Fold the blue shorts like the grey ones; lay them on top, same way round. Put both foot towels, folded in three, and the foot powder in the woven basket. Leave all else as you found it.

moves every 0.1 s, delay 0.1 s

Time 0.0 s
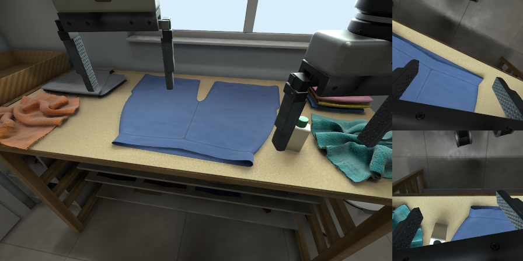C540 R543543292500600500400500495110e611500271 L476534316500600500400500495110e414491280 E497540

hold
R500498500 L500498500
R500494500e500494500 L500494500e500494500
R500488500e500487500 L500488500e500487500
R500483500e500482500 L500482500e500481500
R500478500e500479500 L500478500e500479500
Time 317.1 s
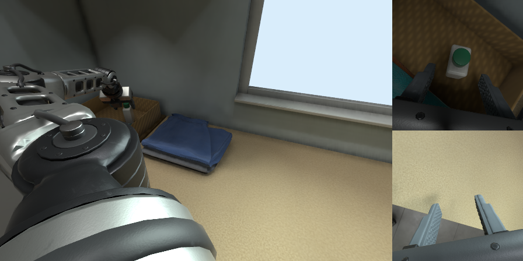C536 R605574249529589536591463518050e597512159 L423594424494582557599500511065e418536323 E562536

L503471482500501500500e487492482
L505469481500502500500e487493479
L505465480500503500500e488492479
L505462480500504500500e490490481
L506462480499505500500e492490483
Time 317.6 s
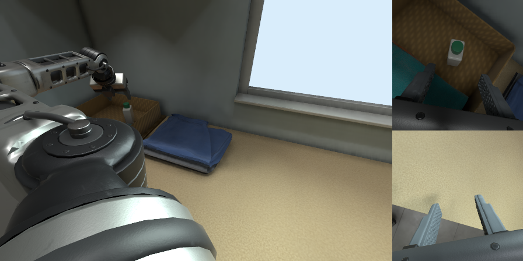C536 R605574249529589535591463518050e597512159 L425577415496582558600500507065e411531313 E562536

L506464481499505500500e493491483
L505470484500504500500
L504478488500503499500
L502488494
hold
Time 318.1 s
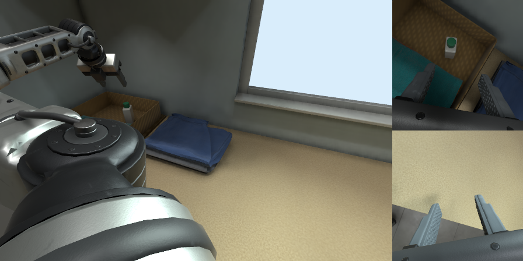C536 R605574249529589536591463518050e597512159 L428563407500582557600500500065e409527306 E562536

L500500500
hold
L502500500
L509500498500502500500
L519500496500504500500
L527499494500505500500
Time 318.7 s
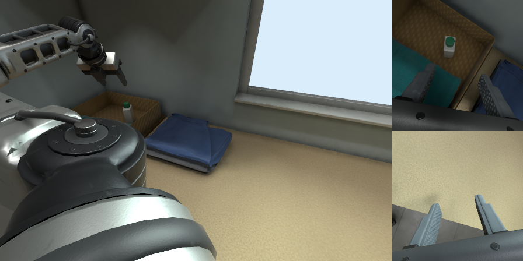C536 R605574249529589536591462518050e597512159 L430563406501582557600500498065e409526306 E562536

L531499493500506500500
L535499492500507500500
L538499491500508500500e502501505
L541499491500509500500e503503508
L543499490500509500500
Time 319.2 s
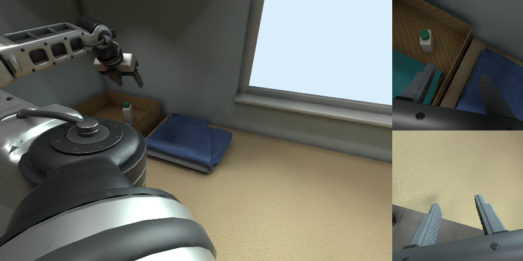C536 R605574249529589536591463518050e597512159 L448562402508582557599500486065e410526309 E562536

L544500489500509500500
L546500488500509500500
L547499488500510500500
L547499487500510500500
L546499486500510500500e510504518
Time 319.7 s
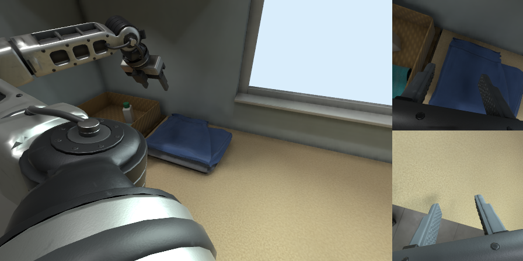C536 R605574249529589536591463518050e597512159 L475562395519582555594501467065e413525315 E562536

L546499486500509499500
L545500485500509499500
L543500484499509500500
L543500483499510500500
L544501481500510500500
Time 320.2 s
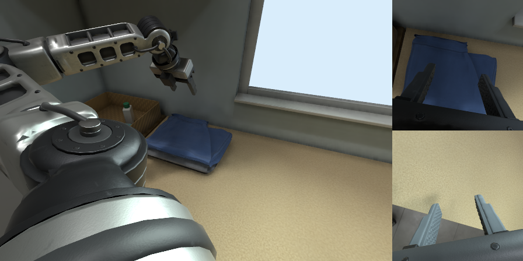C536 R605574249529589536591462518050e597512159 L497562387527582550588500453065e421527326 E562536

L545501478500510500500
L546501475500511500500
L548502473500511500500
L549503472500511500500
L549503471500511499500
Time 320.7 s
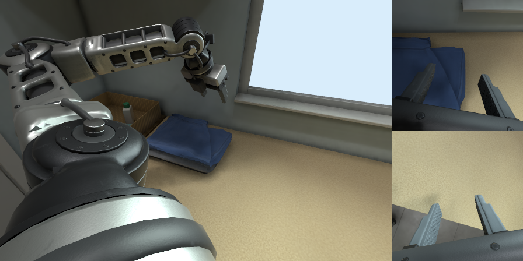C536 R605574249529589536591462518050e597512159 L522563374536582544577500437065e434530338 E562536

L547503470500511499500
L546503470500511500500
L545503471500511500500
L543503472500510500500
L539503474500510500500
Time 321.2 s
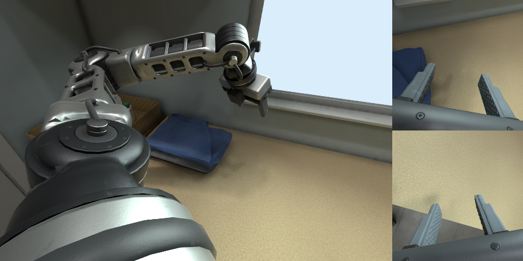C536 R605574249529589536591462518050e597512159 L549565357545582536562500421065e455537349 E562536

L535502476500509500500e536508509
L531502479500508499500e531503506
L526501482500506499500e526505504
L521501486500505500500e521505503
L512501492
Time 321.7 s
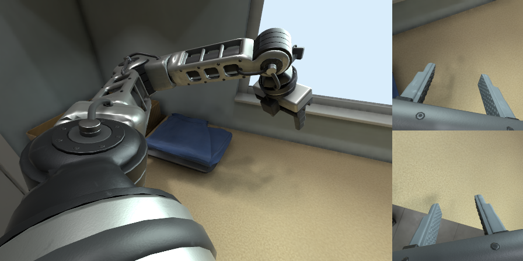C536 R605573249529589536591463518050e596512159 L563565347549582530552500414065e471540352 E562536

hold
hold
hold
hold
hold
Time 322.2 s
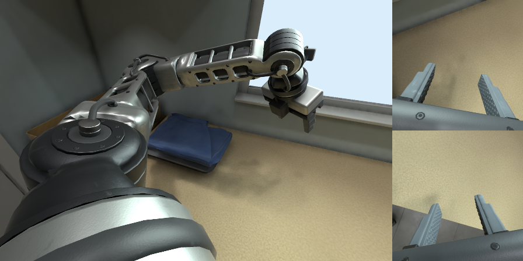C536 R605573249529589536591462518050e597512159 L565565346550582529550500414065e472540352 E562536

hold
hold
hold
hold
hold
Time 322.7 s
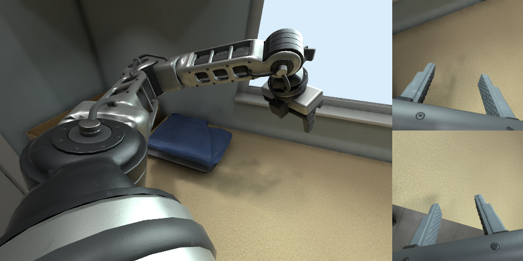C536 R605573249529589536591463518050e597512159 L565565346550582529550500413065e472540352 E562536

hold
hold
hold
hold
hold
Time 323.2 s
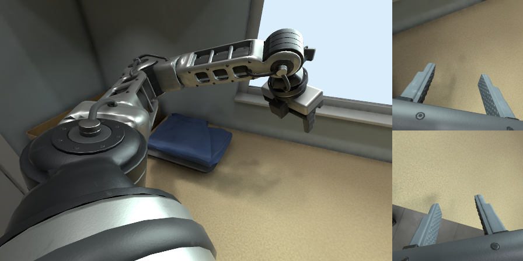C536 R605573249529589536591463518050e597512159 L565565346550582529550500413065e472540352 E562536

done
